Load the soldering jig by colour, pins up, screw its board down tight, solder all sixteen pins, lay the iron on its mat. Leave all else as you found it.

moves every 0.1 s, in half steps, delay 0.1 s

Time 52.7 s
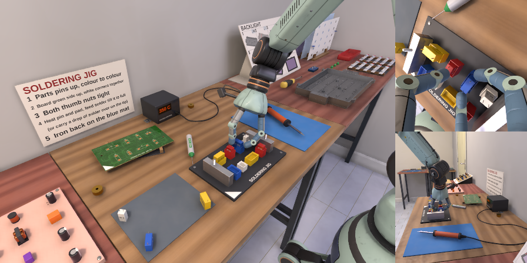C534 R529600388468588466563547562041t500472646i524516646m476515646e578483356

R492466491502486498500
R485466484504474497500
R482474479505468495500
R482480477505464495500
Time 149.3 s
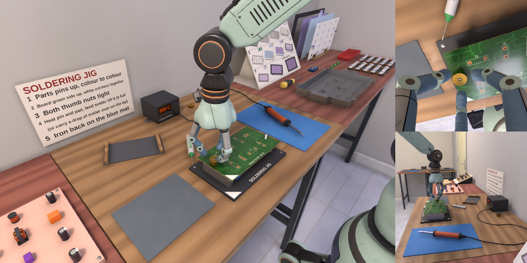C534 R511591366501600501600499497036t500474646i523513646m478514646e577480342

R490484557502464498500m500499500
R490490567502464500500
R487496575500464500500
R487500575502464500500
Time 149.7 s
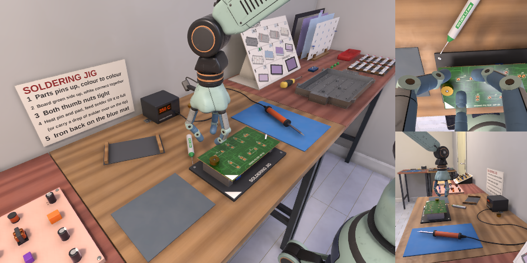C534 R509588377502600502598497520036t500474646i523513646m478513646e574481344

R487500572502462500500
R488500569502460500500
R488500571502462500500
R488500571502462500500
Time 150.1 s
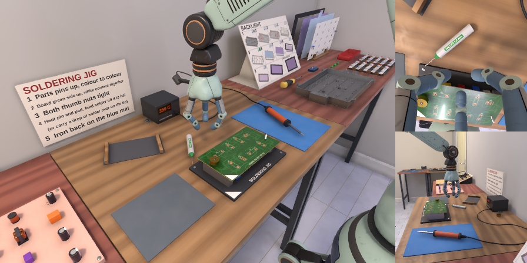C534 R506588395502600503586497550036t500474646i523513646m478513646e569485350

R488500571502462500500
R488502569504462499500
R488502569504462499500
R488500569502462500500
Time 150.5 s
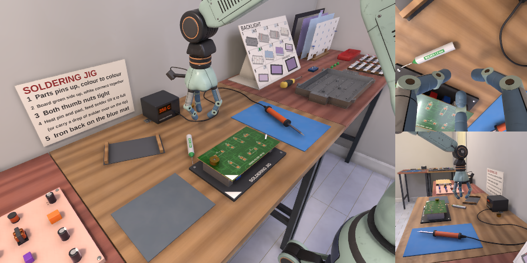C534 R503588410502600505569496573036t500474646i523513646m478513646e564489357

R488500569502462500500
R488500571502462502500
R488500571502462502500
R487500572502462500500
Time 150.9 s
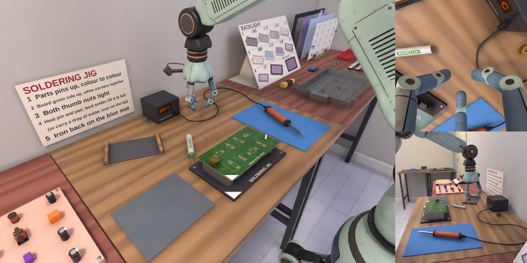C534 R501588424500600505549495587036t500474646i523513646m478513646e560495365

R488500569502462500500
R488502569502462502500
R488502571502462502500
R487502574502462502500
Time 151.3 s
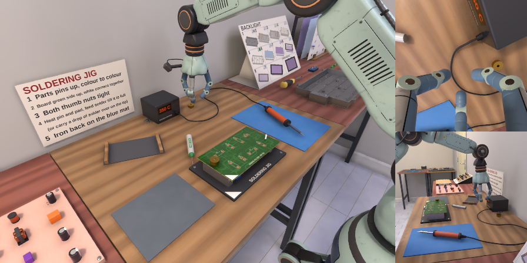C534 R498588441498600506518495598036t500474646i523513646m478513646e556504374

R487504574502464502500
R490512569504464499500
R490520559504464499500
R492532544502464502500
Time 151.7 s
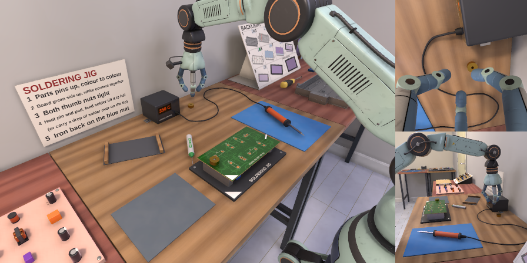C534 R495590456497600507490493599036t500474646i523513646m478513646e552517384

R494540534500466502500
R496538521500476502500
R498530511502488500500
R501514504
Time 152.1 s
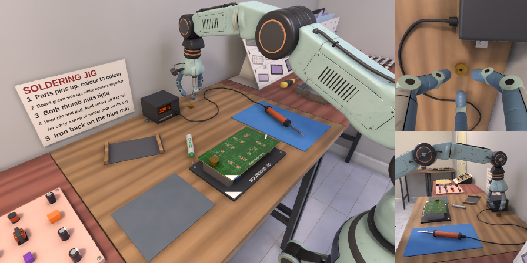C534 R494597463494600506470493595036t500474646i523513646m478513646e550528391

hold
R500500500
hold
R500502500500498500500
R498514500500490500500
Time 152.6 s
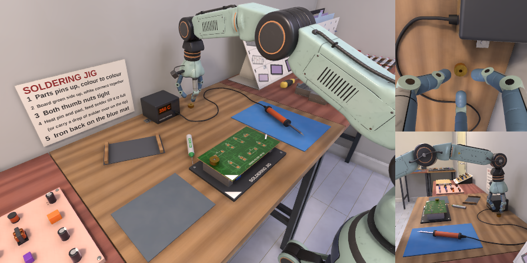C534 R494598463495600506469492595036t500474646i523513646m478513646e550528391

R498530500500482500500
R498538500502480500500
R498536502502484500500
R498530500
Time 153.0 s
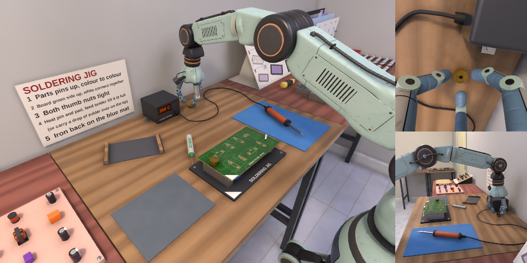C534 R493605463494600506458492590036t500474646i523513646m478513646e550530391

R500524500500496500500
R500514500
R500504500
hold
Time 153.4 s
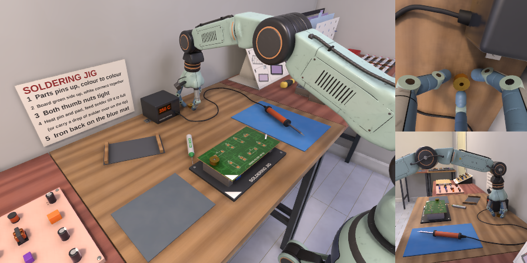C534 R493608463494600506455492589036t500475646i523513646m478513646e549531392

hold
Rt500504500i496498500m504498500
hold
Ri496498500m504498500
Rt500504500i496498500m504498500
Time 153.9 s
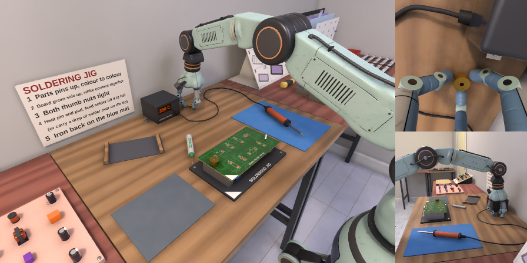C534 R493609463494600506455492589029t500478646i520511646m481511646e549531392

Rt500503501i496498500m504498500
Rt500503501
Rt500501500i497498499m503498499
Rt500502498i495497497m505497497
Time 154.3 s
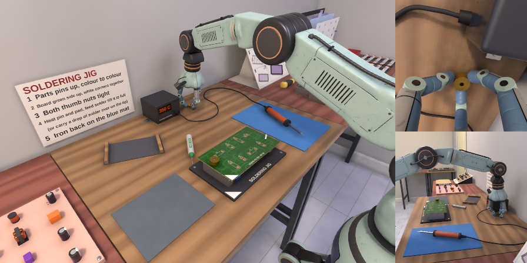C534 R493608463494600506455492589023t500481647i517510647m483510647e549531392

hold
Rt500505499i494497498m506497498
hold
hold
R500496502
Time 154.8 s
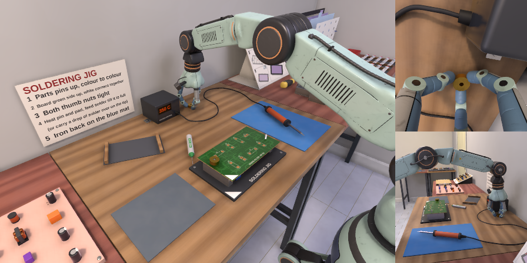C534 R493608463494600506455492589021t500481646i516509647m484509647e549531392

R500482502
R502462498500498500500
R504444491500490500500
R512436486500480500500
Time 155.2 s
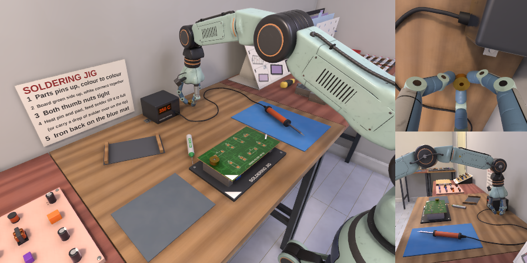C534 R494603463494600506454492588021t500481647i516509647m484509647e550530391

R518432478500472500500
R528442464500466500500
R540456450500464500500
R550474438500464500500
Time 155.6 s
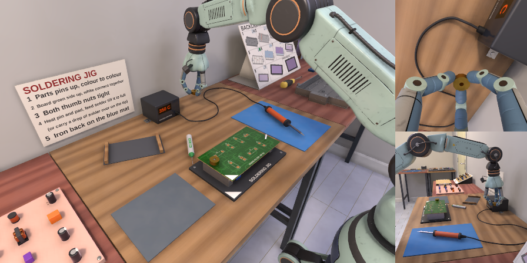C534 R497591458493600505438492578021t500481647i516509647m484509647e554518386

R557488431500464500500
R558494427498464498500
R558498427498464498500
R558500427500464498500
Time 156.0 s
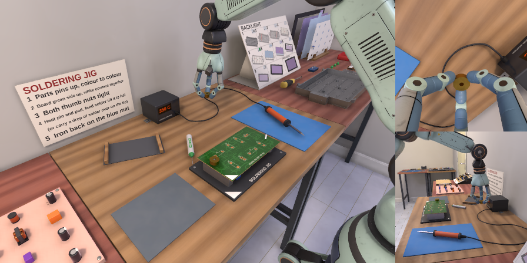C534 R509588443491600503419491558021t500481647i516509647m484509647e563500375

R560498426500464498500
R558498427498464500500
R558498427498464500500
R558498427500462498500
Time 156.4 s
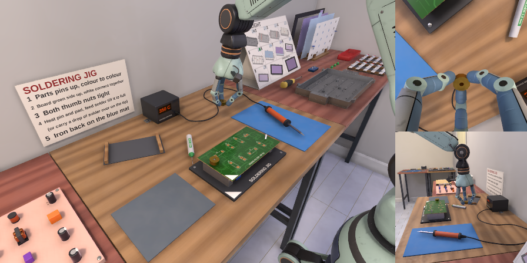C534 R523588425490600500405491531021t500481647i516509647m484509647e572488362

R560498426500462498500
R558498427498464498500
R558498427498464498500
R558498427500466498500
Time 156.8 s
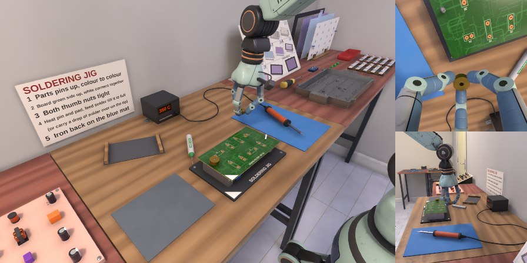C534 R536587409491600498400491503021t500481647i516509647m484509647e581481350

R558500427500468498500
R551504436498470498500
R540512450498470498500
R526518467498478498500
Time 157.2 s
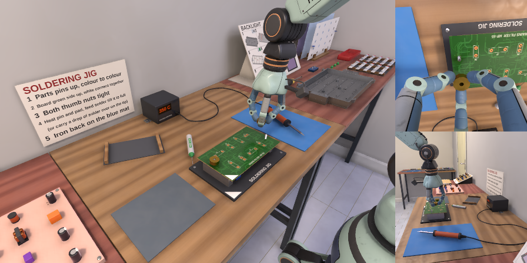C534 R548588394492600496403492479021t500481647i516509647m484509647e589476337

R511522484
R503518495500498500500
R500510500
hold
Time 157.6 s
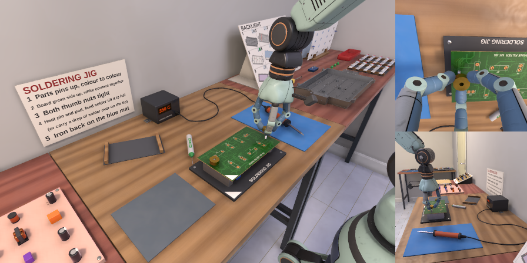C534 R551592391493600495404492472021t500481647i516509647m484509647e590476336

hold
hold
R500504502501500496500
R500508502503500493500
R500510500
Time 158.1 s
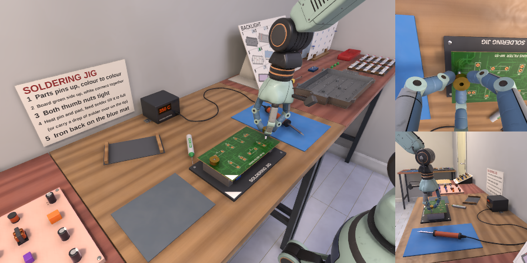C534 R551592391494600495404493472021t500481647i516509647m484509647e590476336

R500510500502500498500
R500510500
R500510500
R500510500
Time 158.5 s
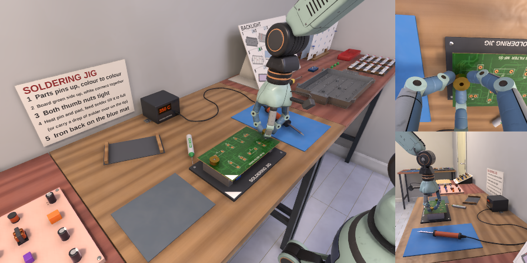C534 R551594391496600497404495472021t500481647i516509647m484509647e589476338

R500508500
R500504500
R500502500t500504498
hold
hold
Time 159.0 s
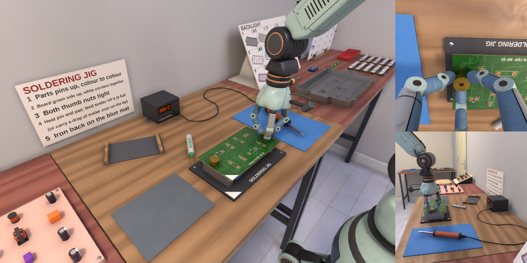C534 R551596391496600497404495472021t500481647i516509647m484509647e588477339

Rt500503498i496498498m505498498
Rt500501499i499499499m502499499
Rt500499500i501501500m499501500
Rt500497500i503502500m497502500
Rt500495500i504503500m495503500
Rt500494500i505503500m495503500
Rt500497500i503502500
hold
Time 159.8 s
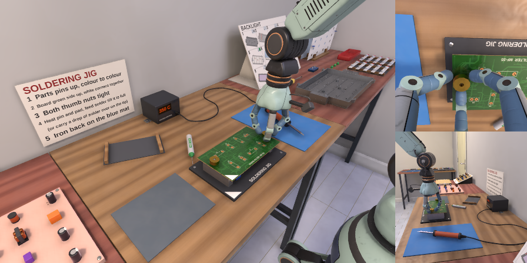C534 R551597391496600497404495472031t500476646i520512647m480512647e588477339

hold
hold
hold
R500502498503500495500m501500500
R498502498506494491500
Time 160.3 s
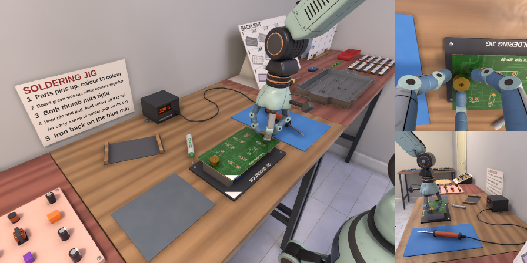C534 R551597391497600497404496472035t500475646i522513647m478513647e588477339

R498500498505458495500
R500500500502418500500
R500500500500400500500
R500500500500396500500
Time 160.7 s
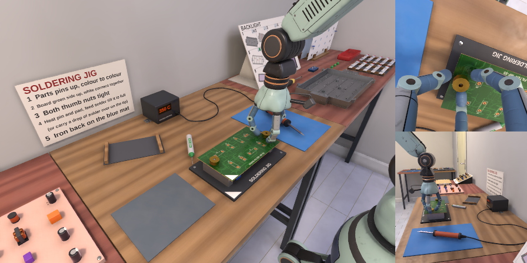C534 R551597391500600500423500436034t500475646i522513647m479513647e588477339

R500500500500394500500
R500500500500396500500
R500500500500396500500
R500500500500402500500
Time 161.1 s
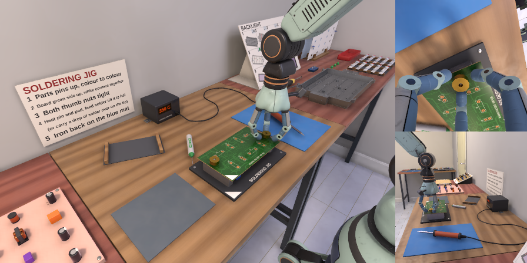C534 R551597391501600500491500400034t500475646i522513647m479513647e588477339

R500500500500438500500
hold
hold
hold
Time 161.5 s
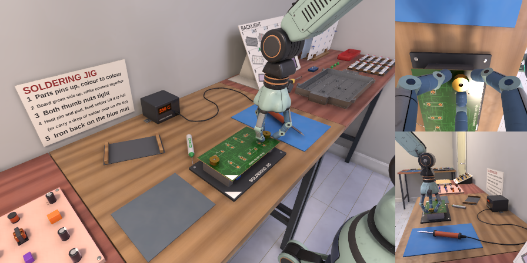C534 R551597391501600500528500404034t500475646i522513647m479513647e588477339

Rt500504500i496497500m505497500
hold
Rt500504501i496497500m505497500
Rt500504501i496498500m503498500
Rt500502499i497498498m504497498
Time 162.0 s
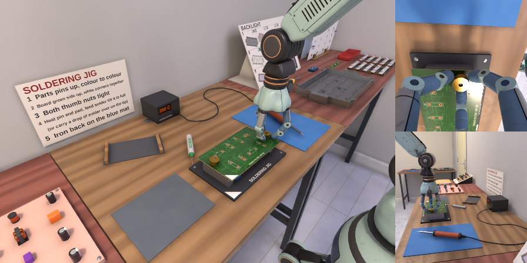C534 R551597391501600500527500404025t500479647i518510647m483510647e588477339

Rt500503498i495497498m506496497
Ri496498498m505497497
Rt500505499i495498499m506496498
R500500500500524500500
R500500500500568500500
R500500500500598500500t500504498i495498498
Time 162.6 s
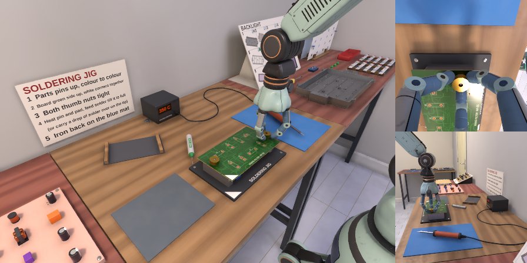C534 R551597391501600500521500402021t500480647i516509646m485509647e588477339

R500500500500608500500m506496497
R500500500500610500500t500505498i494497498m507495497
R500500500500610500500i493497497m507494496
R500500500500610500500
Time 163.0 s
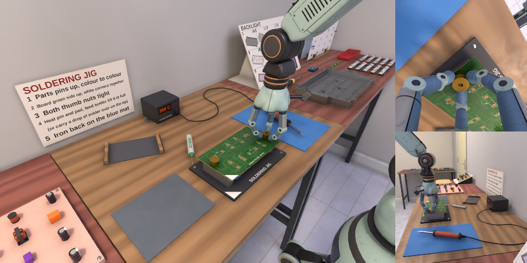C534 R550597391500600500446500416021t500481647i516508647m485510647e588477339

R500500500500612500500
R502500500500610500500
R502500500500610500500
R500500500500610498500
